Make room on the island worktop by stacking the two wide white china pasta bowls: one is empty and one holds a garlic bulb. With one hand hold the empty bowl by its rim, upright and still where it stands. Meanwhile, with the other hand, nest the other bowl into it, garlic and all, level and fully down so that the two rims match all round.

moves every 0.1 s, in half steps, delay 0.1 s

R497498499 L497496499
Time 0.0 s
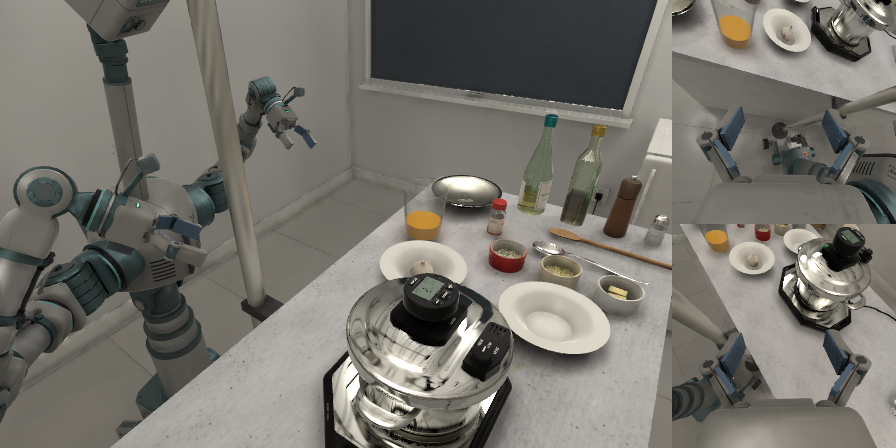C532 R444595388578559521537485408096e370623334 L472611534555559440447469421096e408637610

R496492500 L496494500e496492500
R496482500e508492502 L496484500e482476501
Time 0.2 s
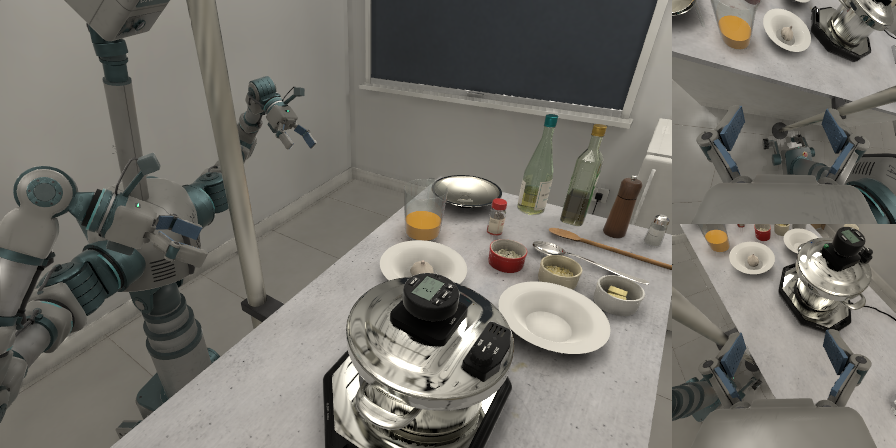C532 R444595388578559521537485408096e370623334 L472611534555559440447469421096e408637610

R494468501499500498500e509482504 L494470501499500498500e476458503
R494458501e506472506 L494458501e476446503
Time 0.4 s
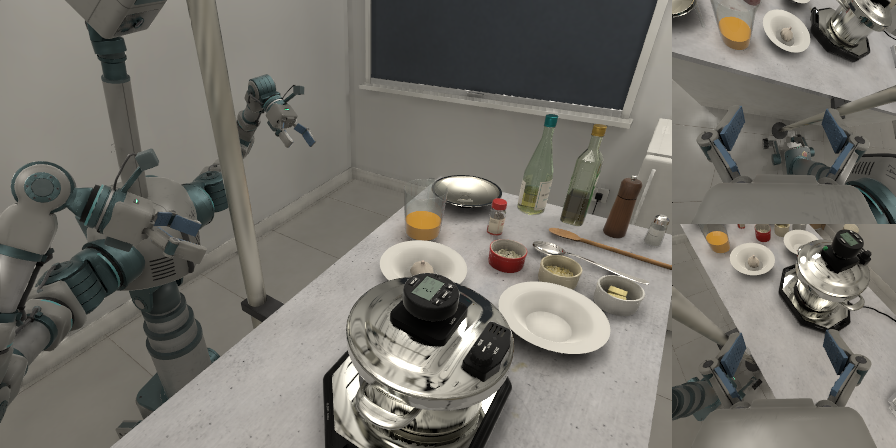C532 R443593388578559521537485408096e371622334 L472609534555559441448469421096e406634610

R494448501e509462507 L494448501e485440502
R496454500500500500500e509466507 L496450500e492446502
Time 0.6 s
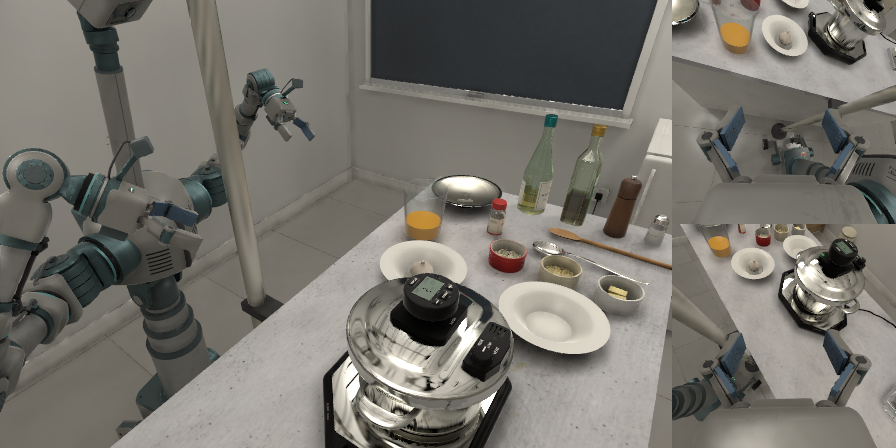C532 R443588388579558521536484408096e371618335 L471604535555558440447469421096e403629610

R499456498e506466506 L499456498e495450503
R499460498e500466504 L499460498e492452502
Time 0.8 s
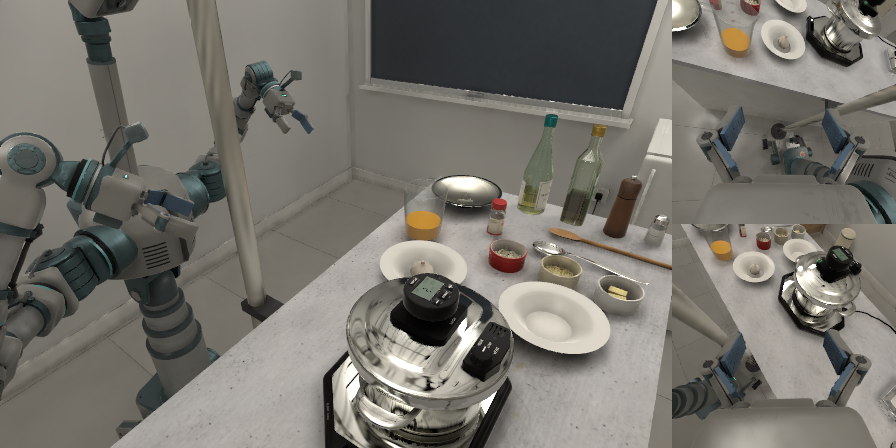C532 R443583388579558521537484408096e372614336 L471599535555558440447469421096e402623610

R496464500e498468504 L497464499e492456502
R496464500e500470504 L496462500e495458503
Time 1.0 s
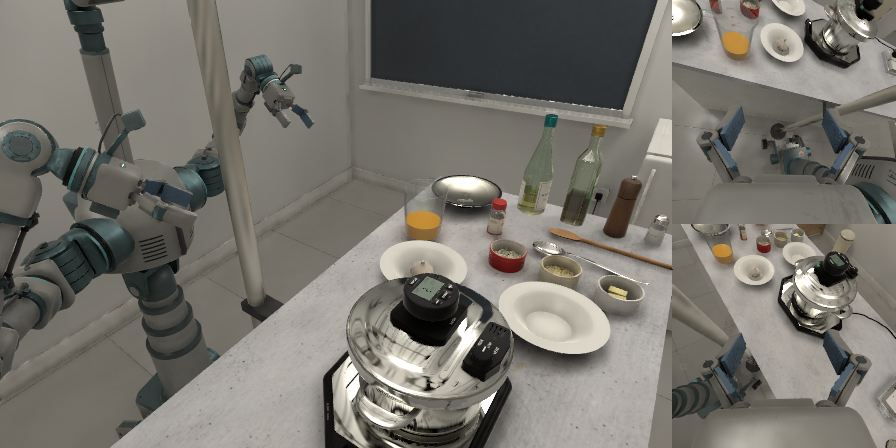C532 R443579388579558521537484408096e372610336 L471595535555558440447469421096e401617610

R497460499e499466503 L497460499e495454503
R499456498e498462504 L499456498e495448503
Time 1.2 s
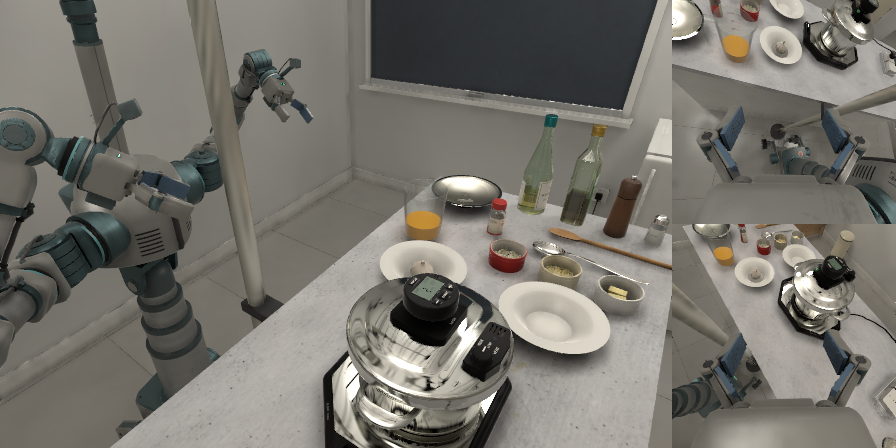C532 R443575388579558521537484408096e372607337 L471591535555558440447469421096e401613611

R499454498e498460504 L497454499e494446501
R499458498e500462504 L497456499e494450501
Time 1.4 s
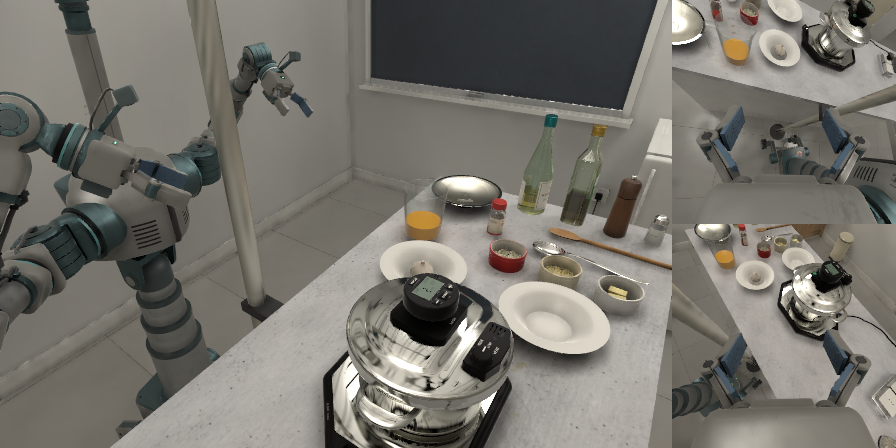C532 R443570388579558521537484408096e372602337 L471586535555558440447469421096e400607611

R499460498e502466503 L499458498e496454500
R497466499e499470503 L499464498e497458502
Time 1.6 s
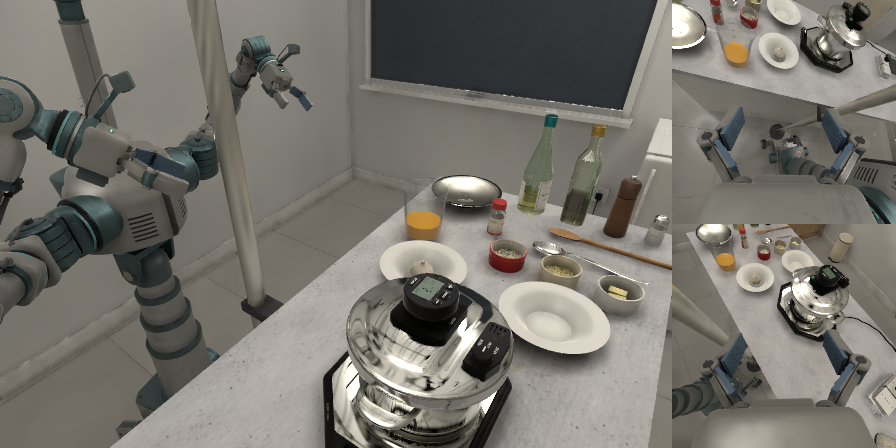C532 R443566388579558521536484408096e372598338 L471582534555558440447469421096e399602611

R497464499e499466503 L497462499e494456501
R497460499e502464503 L497460499e494452501
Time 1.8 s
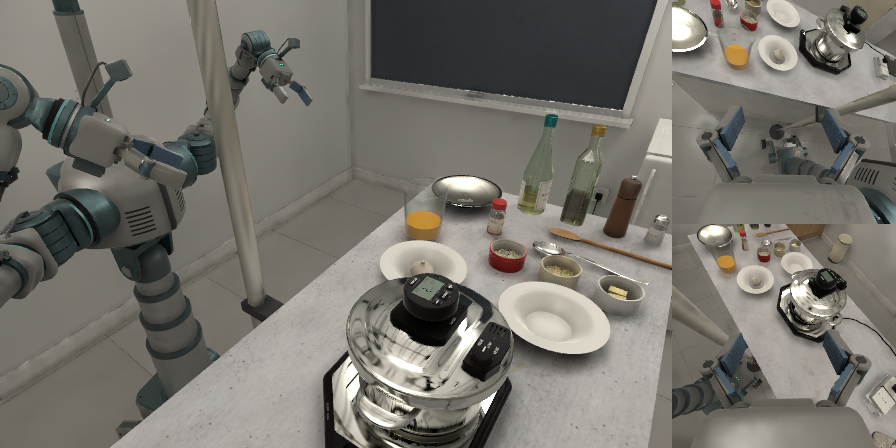C532 R443563388578558521537484408096e372595338 L472578534555558440447469421096e399597611

R497458499e502462503 L497458499500500500500e491448501
R500462500e501464502 L499462498e488446500
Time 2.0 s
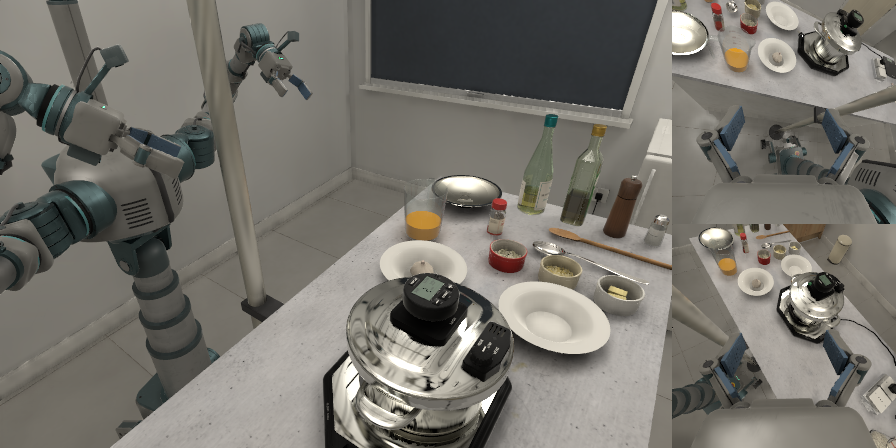C532 R443558388578558521537484408096e372591338 L472574534555558440447469421096e398592612

R499472498501500502500e497472499 L499470498e484452500
R499486498 L497484499e486470499
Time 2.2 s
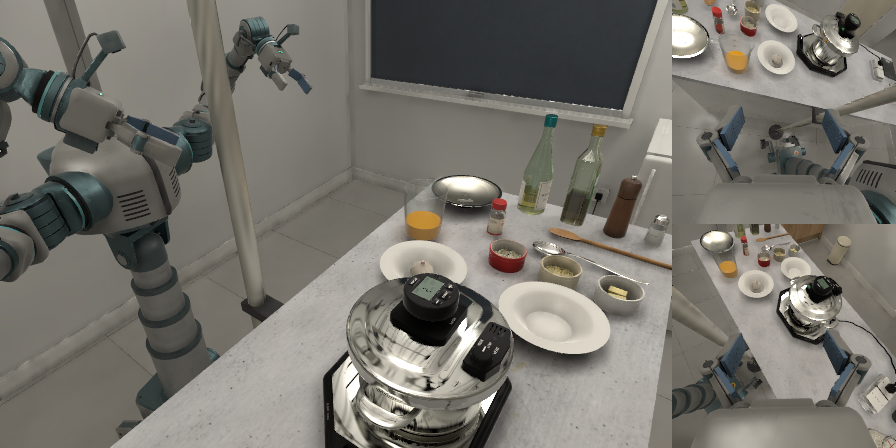C532 R443554388578558521537484408096e372587339 L472570534555559440447469421096e396586612

Le495486499
L497496499500500500500
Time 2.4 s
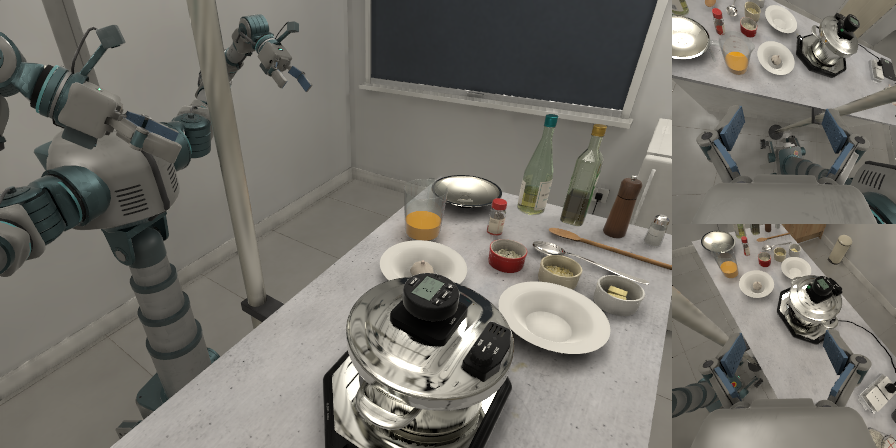C532 R444554388578559522537485408096e371585338 L472570534555559440447469421096e394583612

hold
hold
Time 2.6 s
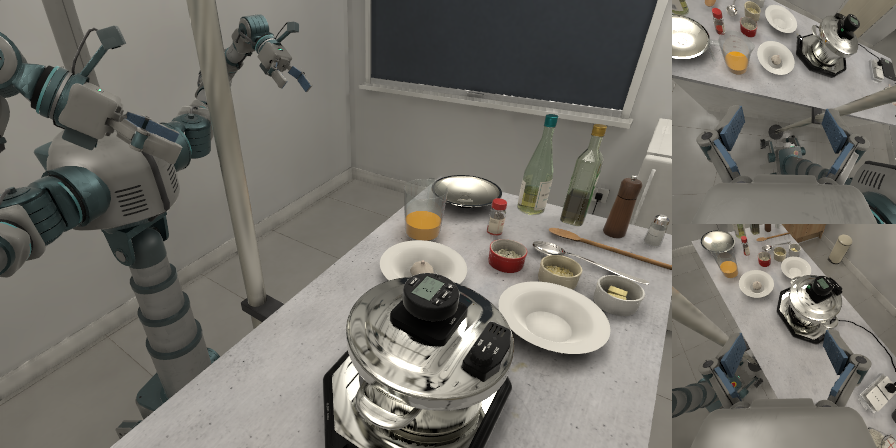C532 R444554388578559522537485408096e372585338 L472570534555559440447469421096e394583612

hold
B499502499
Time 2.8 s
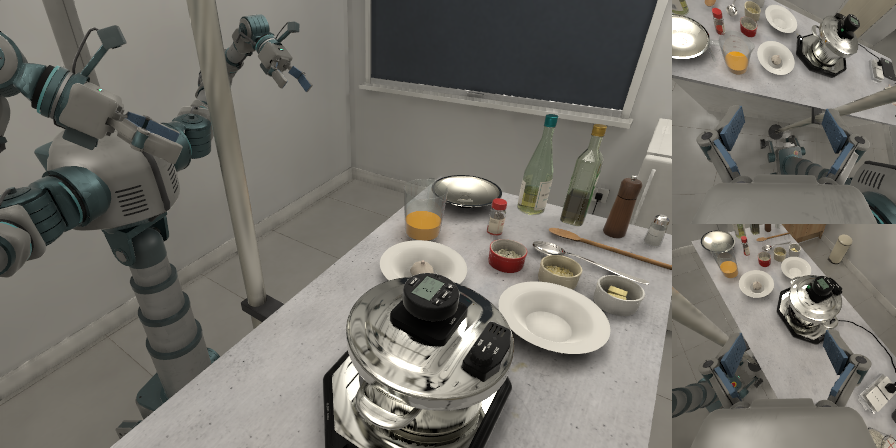C532 R444554388578559522537485408096e372585338 L472570534555559440447469421096e394582612

L497496499 B497507495
B494514490
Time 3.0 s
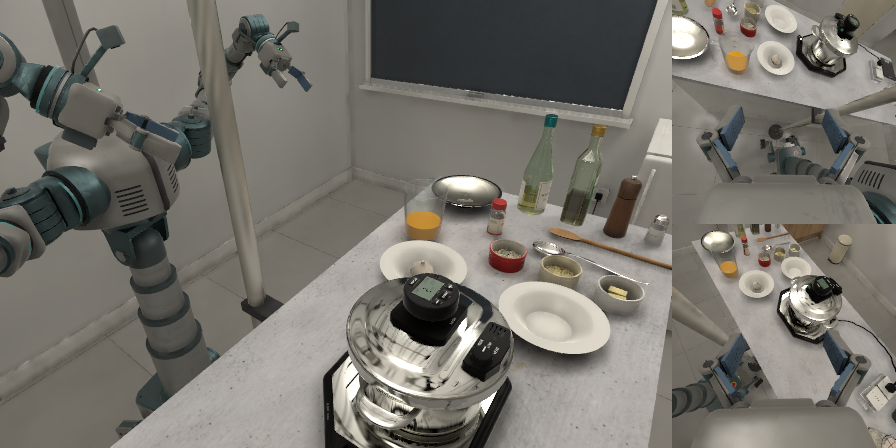C532 R443554388578559521536485408096e371585339 L472569534555559440447469421096e394583612

B491522484
B489530479
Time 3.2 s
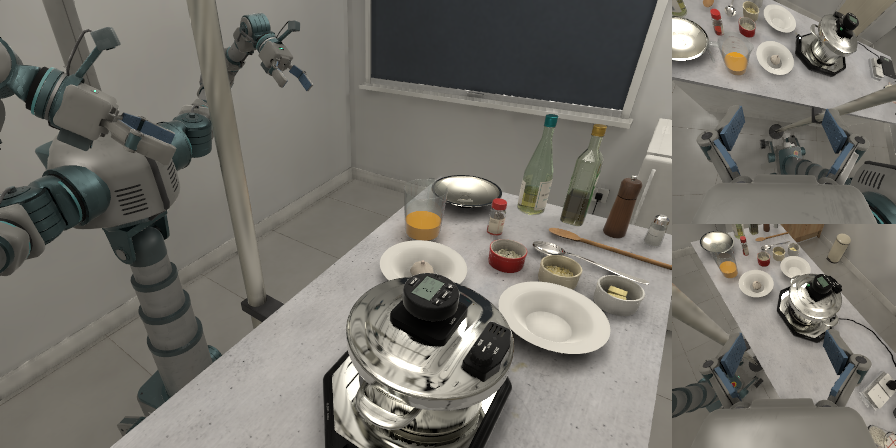C532 R441554388578559520535486407096e369585342 L473569534554559440446469422096e396582614

B486537474
B483543470
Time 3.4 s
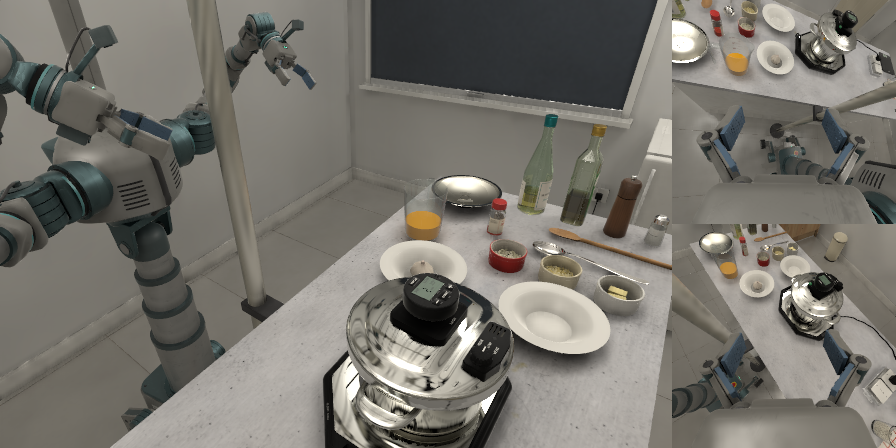C532 R438554394579558518532485406096e366584348 L475569538552559438443469424096e401583620

B481548466
B480553462
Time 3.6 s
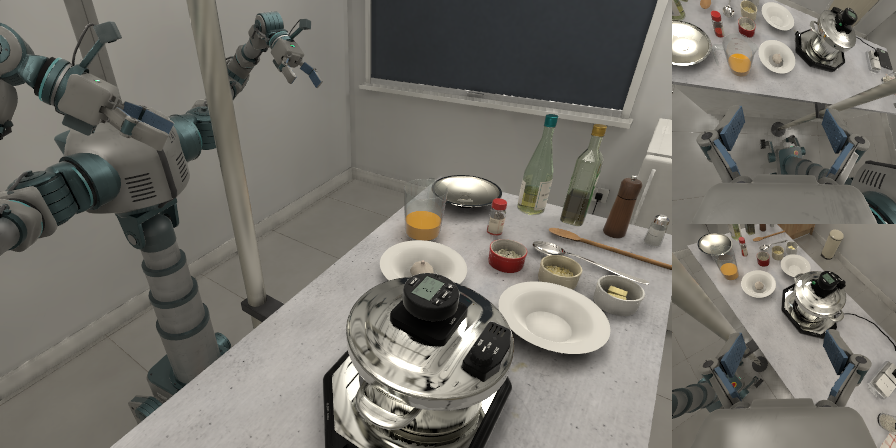C532 R435554402580559514527485405096e362584358 L479569545548559435440469427096e407583628

B479557459
B478561457
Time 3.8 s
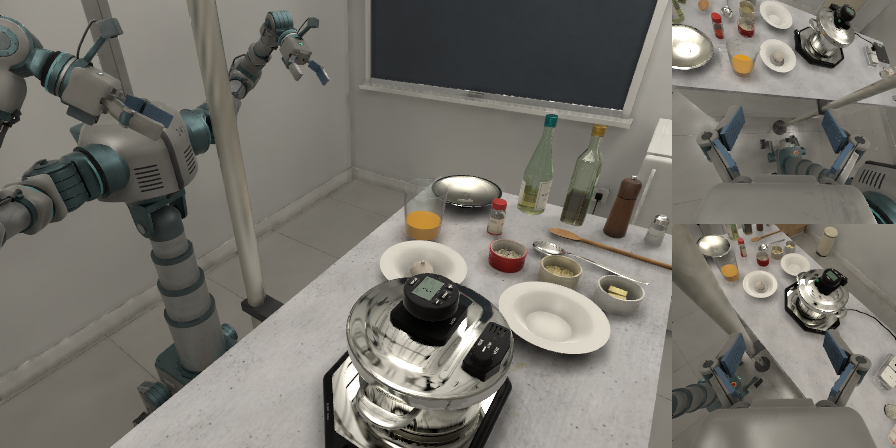C532 R431554411581559509521485403096e355584371 L483569551545559432435469430096e416583638

B476564455
B475566453
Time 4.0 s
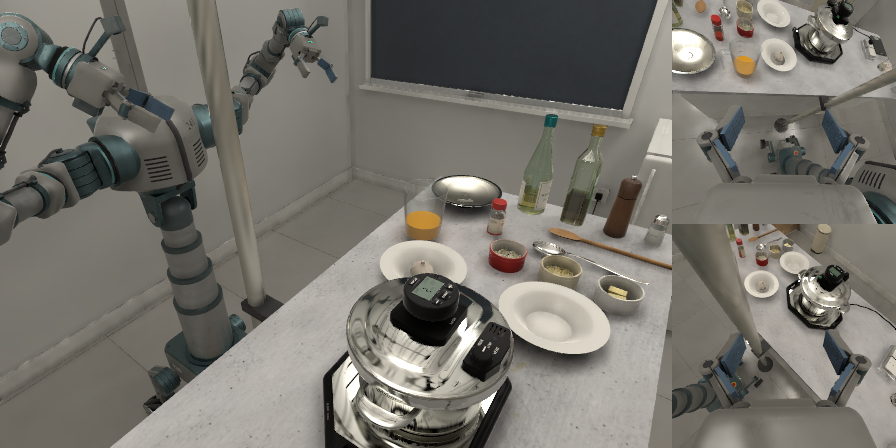C532 R428554421581559503515485402096e349584386 L489569557540559430431469435096e428583648

B475567453
B476566453
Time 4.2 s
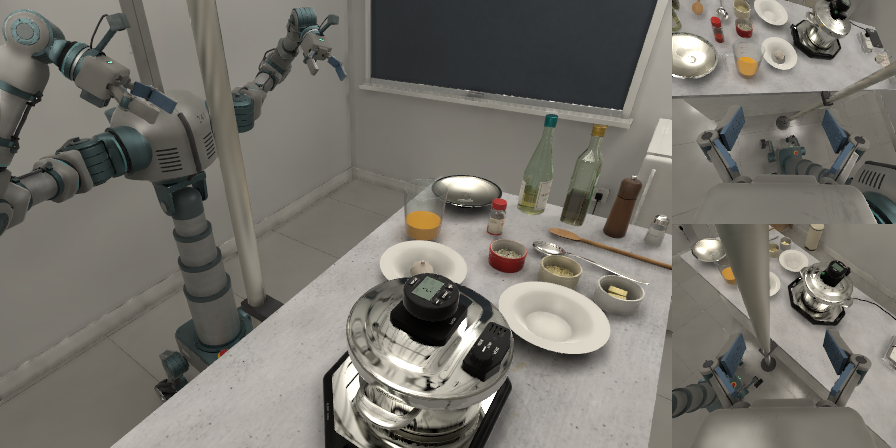C532 R424554433581559498508485401096e343584403 L495569564535559427426469440096e441583659

B476566453
B477564455
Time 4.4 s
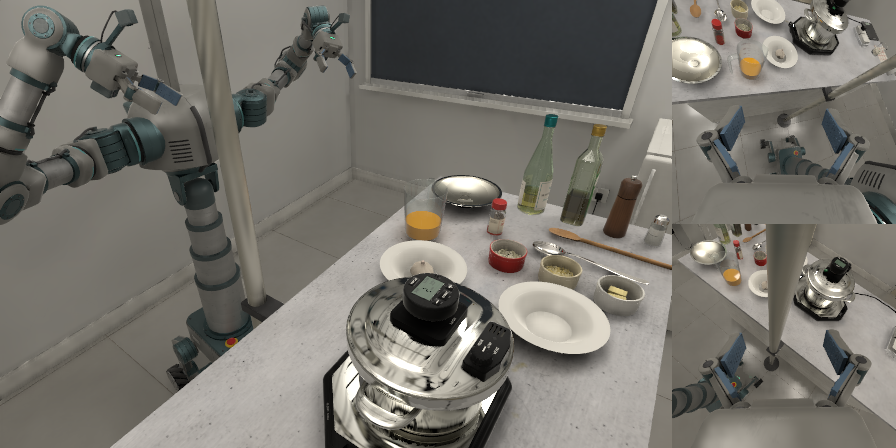C532 R422554444581559492501485401096e339585420 L502569570529559425422469445096e454583668

B478561457
B478558459
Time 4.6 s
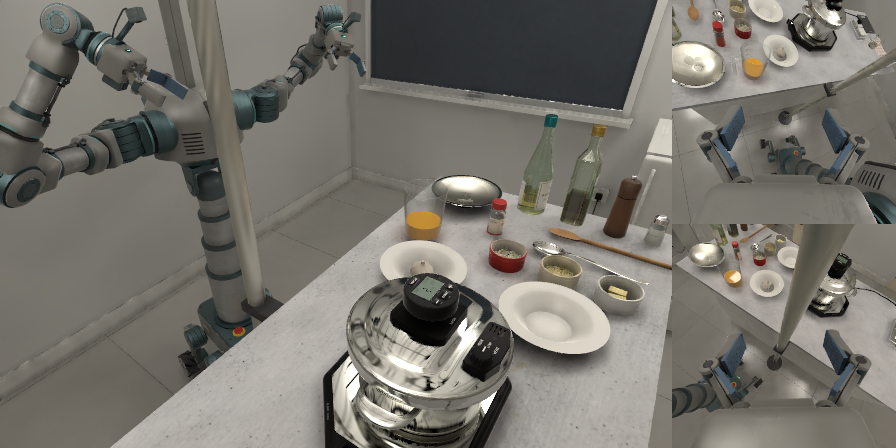C532 R421554455580559486494485401096e335585437 L509569576524559423419469451096e469582677

B480553462
B482548465
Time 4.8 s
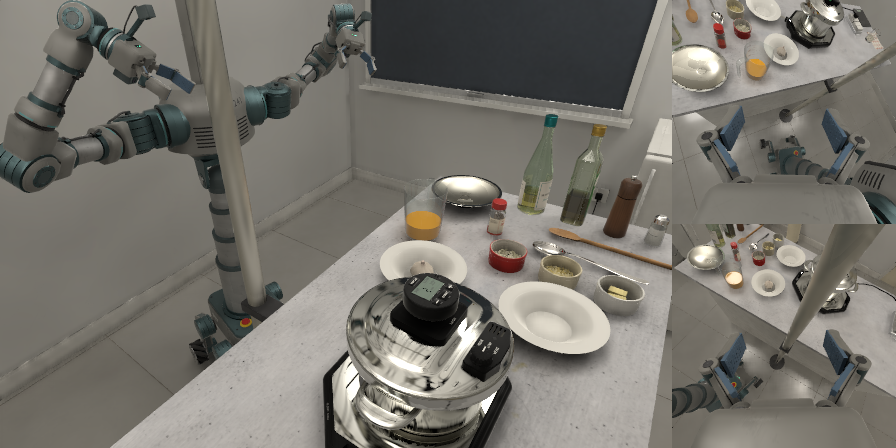C532 R421554466579559481488485402096e334585453 L516570580519559421416469456096e482582683

B484542470
B486536475
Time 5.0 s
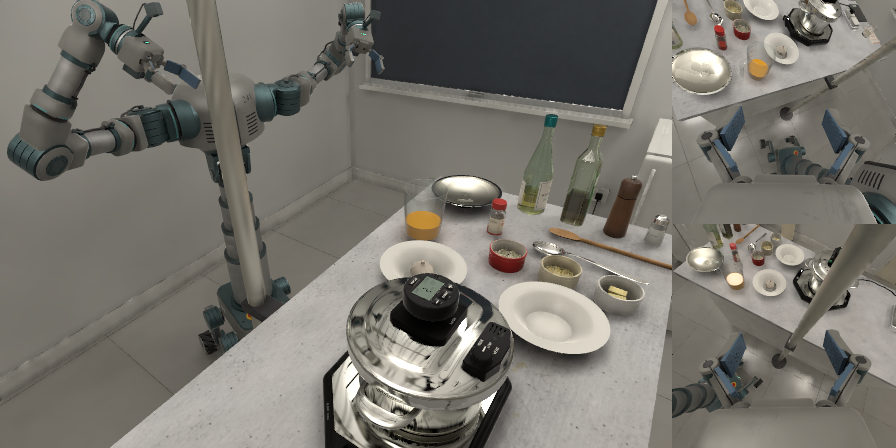C532 R421553474578559477483485403096e333585466 L522570584515559420414469460096e493582688

B488529479
B491522484
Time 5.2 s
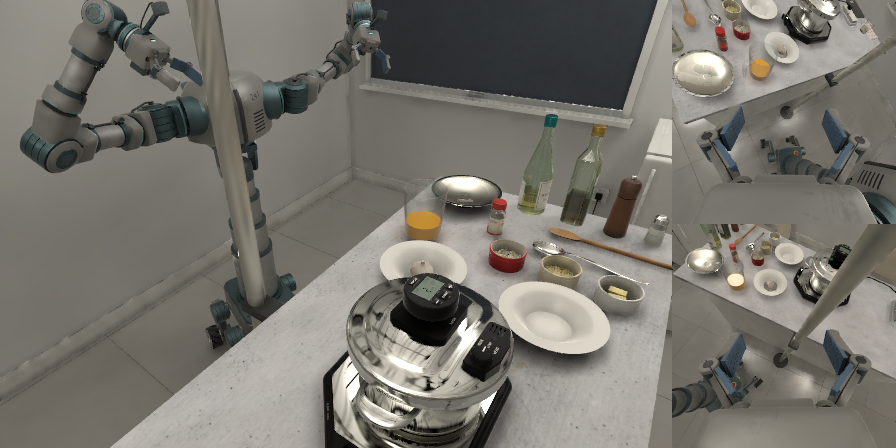C532 R421553480577559474479485403096e332585476 L526570586512559420412469463096e502582692

B494514490
B497507495
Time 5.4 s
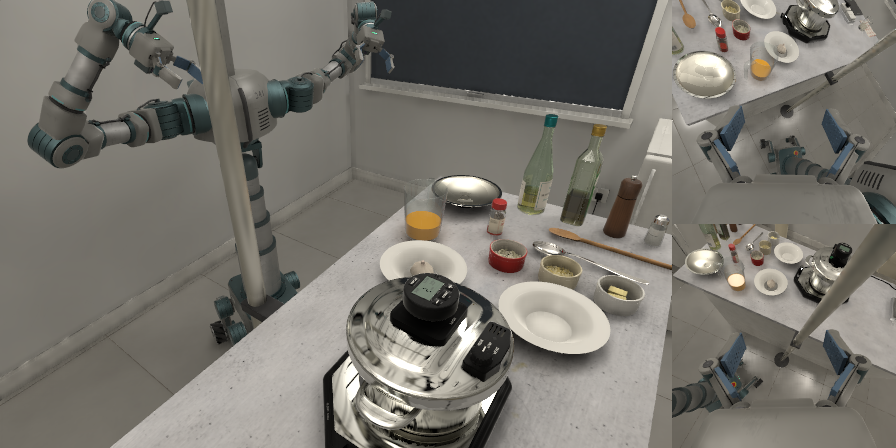C532 R421553483576559473477485404096e332585483 L528570587511559420412469465096e508582694

B503504499
B513509503
